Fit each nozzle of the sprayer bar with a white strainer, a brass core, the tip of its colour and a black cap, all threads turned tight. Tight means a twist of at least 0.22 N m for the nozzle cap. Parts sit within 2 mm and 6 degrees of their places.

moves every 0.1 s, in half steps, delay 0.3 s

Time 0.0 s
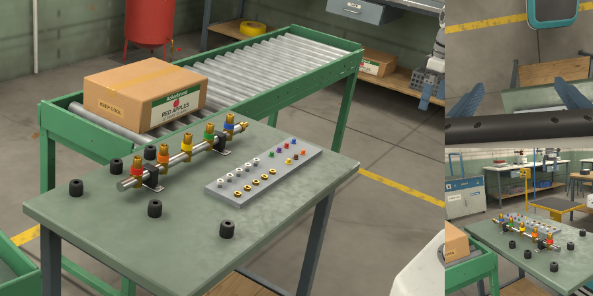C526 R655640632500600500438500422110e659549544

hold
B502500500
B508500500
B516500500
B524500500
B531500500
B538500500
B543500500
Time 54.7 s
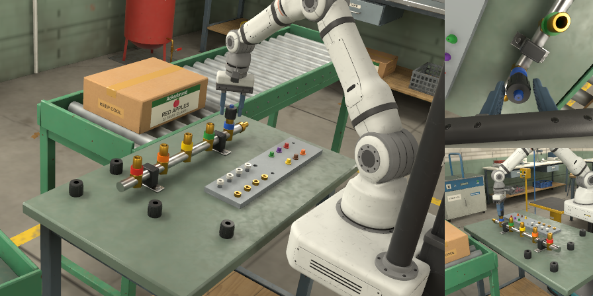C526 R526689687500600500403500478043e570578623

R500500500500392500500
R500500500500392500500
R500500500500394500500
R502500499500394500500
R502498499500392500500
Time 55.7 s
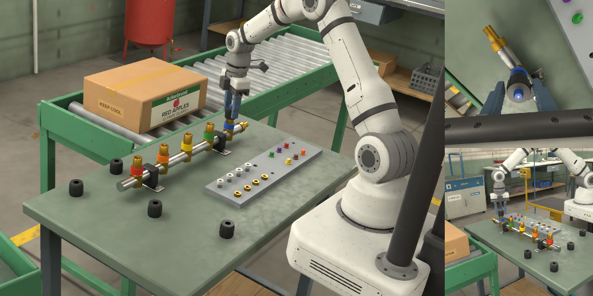C526 R526688687500600500559500419043e570578623

hold
hold
R500500500500500500477
hold
hold
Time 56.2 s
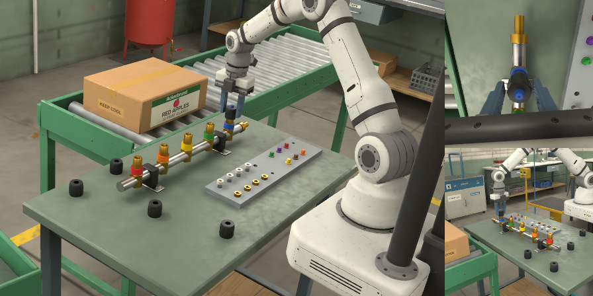C526 R526688687500600500587500451043e570578623

hold
hold
hold
hold
hold
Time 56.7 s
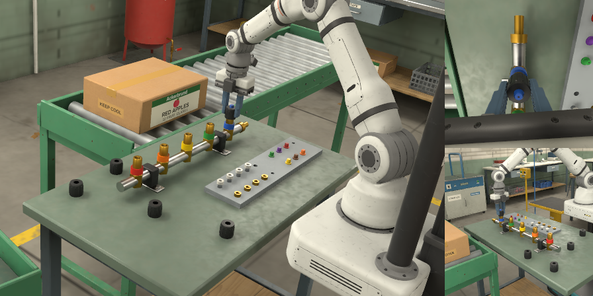C526 R526689687500600500587500451033e570578623

R500500500501530502500
R500500500501560502500
R500500500500582500500
R500500500500592500500
R500500500500598500500
R500500500500600500500
R500500500500600500500
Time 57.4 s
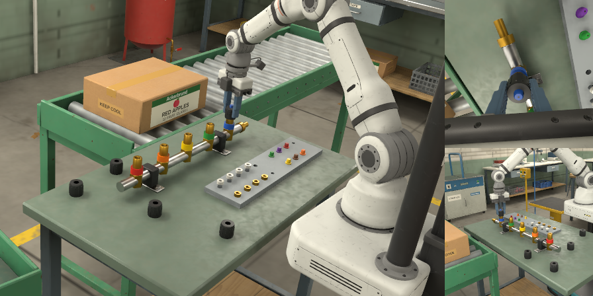C526 R526689687500600500548500412033e570578623

R500500500500598500500
R500500500502598499500
R500500500502600499500
R500500500502600499500
R500500500502600499500
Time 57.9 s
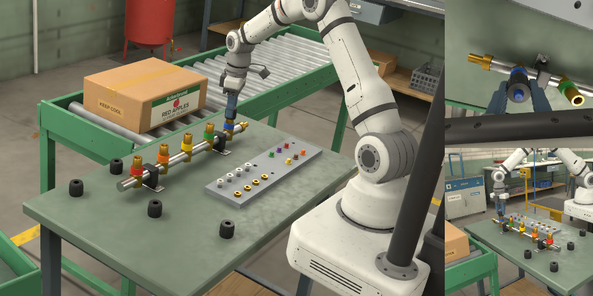C526 R526689687500600500460500408033e570578623

R500500500502600499500
R500500500502598499500
R500500500500598500500
R499500498500598500500
R499500498499588498500
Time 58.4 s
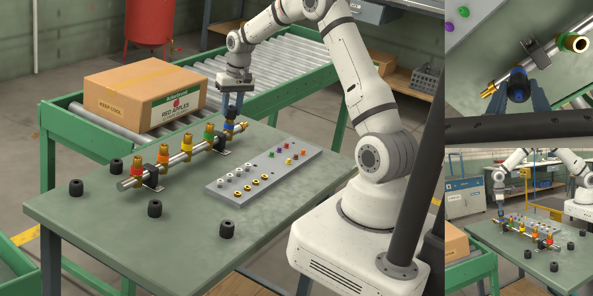C526 R526689687500600500403500477033e570578623

R499500498499574498500
R499500498499558498500
R499500498499544498500
R499500498499538498500
R499500498499536498500
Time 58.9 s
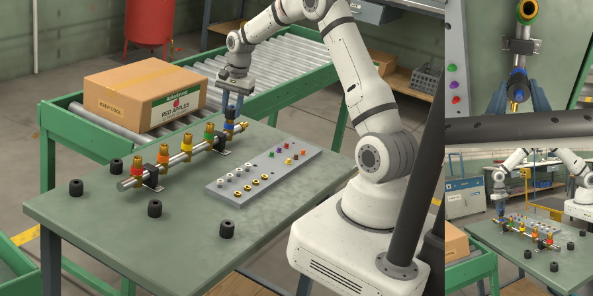C526 R526689687500600500412499548033e570578623

R499500498499534498500
R499500498499534498500
R499500498499536498500
R499500498499536498500
R499500498499534498500
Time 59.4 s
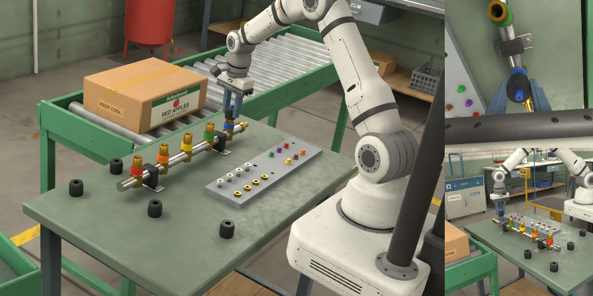C526 R526689687500600500433499575033e570578623

R499500498499534498500
R499500498499534498500
R499500498499534498500
R499500498499536498500
R499500498500536500500
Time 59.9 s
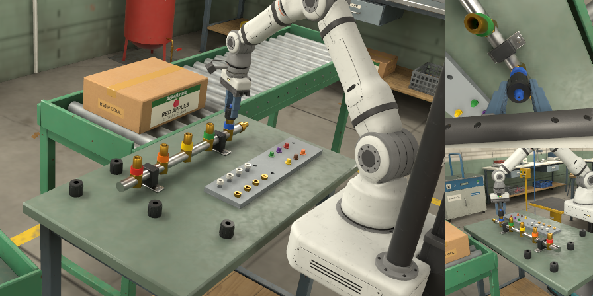C526 R526689687500600501461499592033e570578623

R499500498500534500500
R499500498500534500500
R500500500500536500500
R502500499500492500500
R503500500500478500500
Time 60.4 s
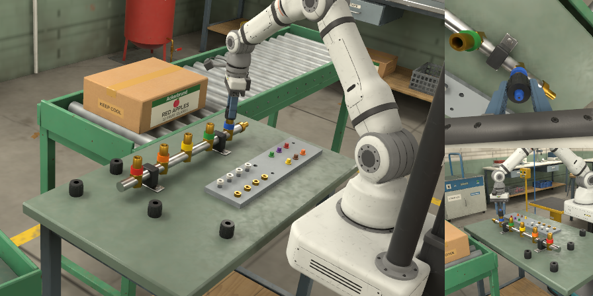C526 R526689687500600500492500600033e570578623

hold
hold
hold
R503500500500496500512
hold
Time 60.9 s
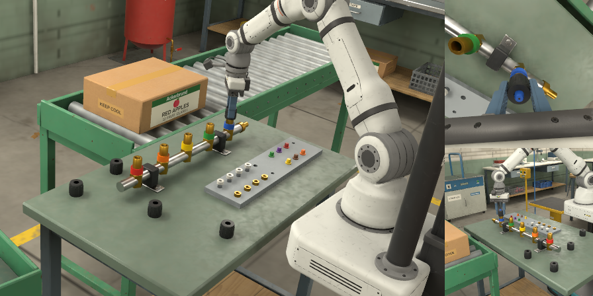C526 R526689687500600500489500599032e570578623

hold
hold
R500486500500494500500
R500446500500480500500
R502416493500466500486
R509430474500460500500
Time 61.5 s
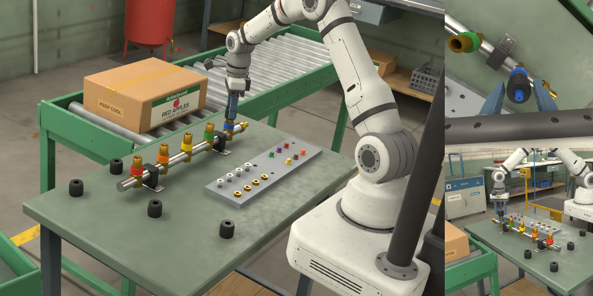C526 R526689687500600500488500599044e570577623

R516468451499460498500
R526504427499460498500
R532528409500460500500
R535542403498462501500
R532552406498462501500
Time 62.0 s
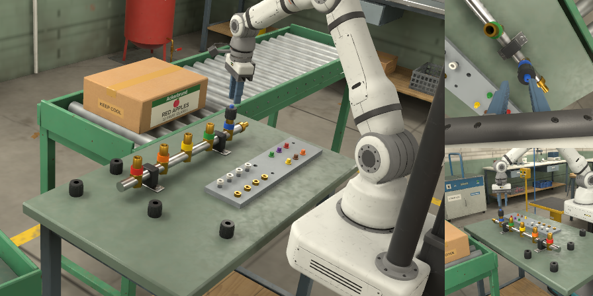C526 R529675680500600500458500591030e575567613

R530558410499462498500
R531560411499460498500
R530564418500460500500
R525564431500462500500
R516554451500462500500
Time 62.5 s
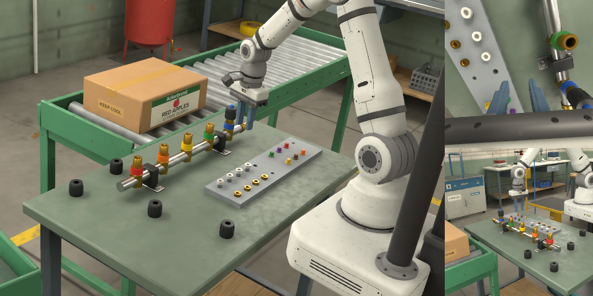C526 R537688655500600500428500569030e577562604

R509538474500466500500
R504518489497480500500
hold
R500500500500500500500
hold
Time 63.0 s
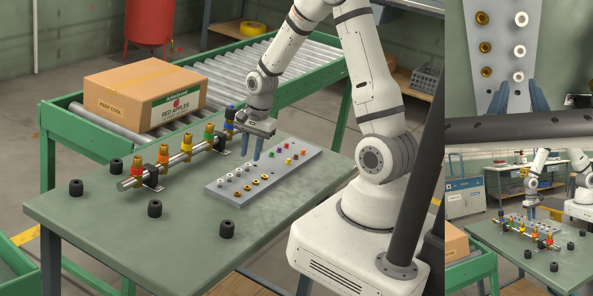C526 R542702641500600500409500541030e574563605

hold
R497508500
R496520498
R496524498
R497520500
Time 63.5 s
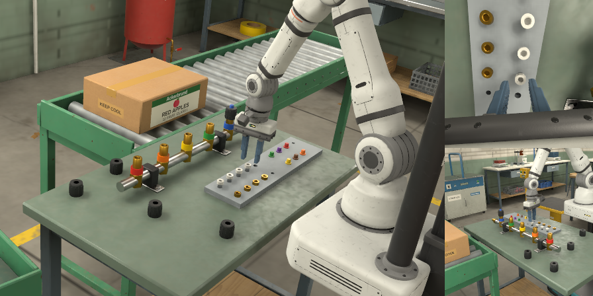C526 R542702641500600500409500541030e573564605

R500512500
R500506500
hold
R500502500
R500500500500500500482
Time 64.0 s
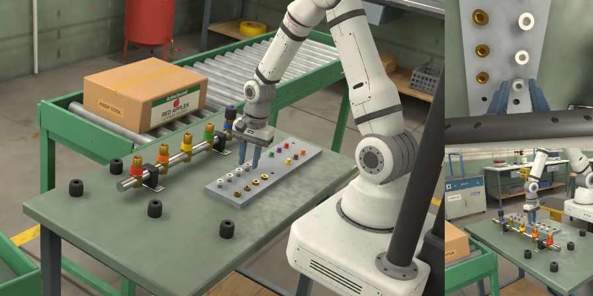C526 R541707641500600500409500541030e571566608

hold
hold
hold
hold
hold
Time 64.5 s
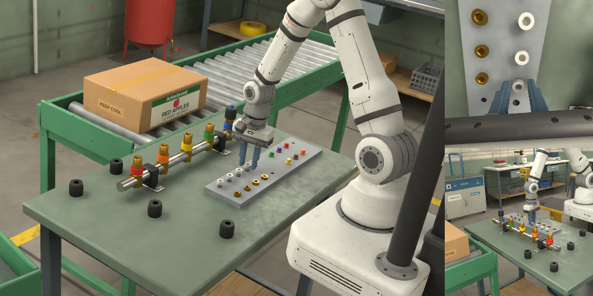C526 R541707641500600500409500541019e571566608

R502496499500498500500
R502474499500484500500
R498448501500468500500
R483432514500462500500
R465432530500462500500
R447434543500462500500
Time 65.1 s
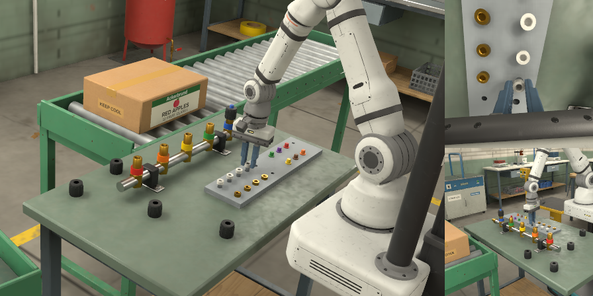C526 R541704641500600500406500533018e573563604

R435434554500460500500
R429438559500460500500
R426446562500460500500
R425458560500462500500
R431470558500462500500
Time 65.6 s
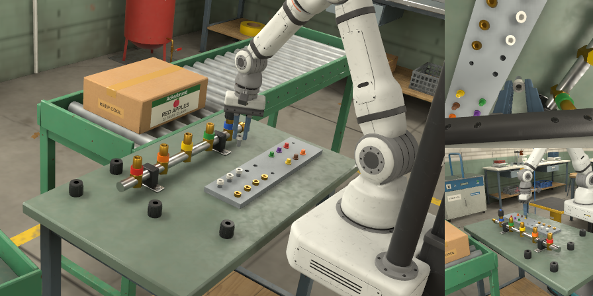C526 R529685651500600500400500497018e574562602

R449494542501462502500
R471514525500464503500
R488514511500476500500
R497506503500492500500
hold
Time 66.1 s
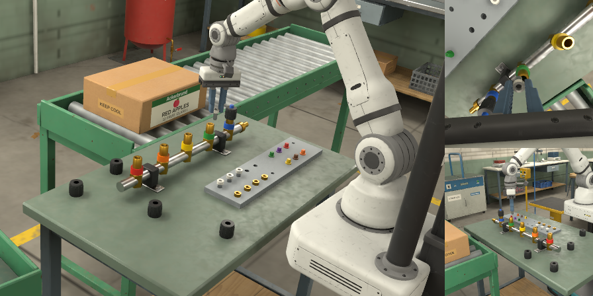C526 R512678665500600500407500462018e566570609

hold
hold
hold
R500500500
R500504500
